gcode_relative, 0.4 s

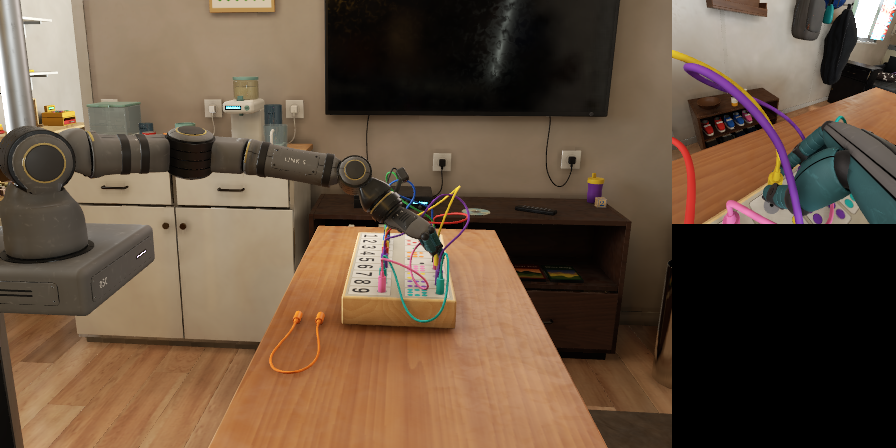R 738 163 101, 52 30 -80, 50 -87 0, 3, tips 12 28 104, 13 48 105, 6 38 53. Base. Camera 664 -977 465, -10 96 -26, 99 10 0

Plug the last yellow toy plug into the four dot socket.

G91 G1 X-0.5 Y-0.7 Z-7.6 A-0.4 B0.3 C0.0 S0.0
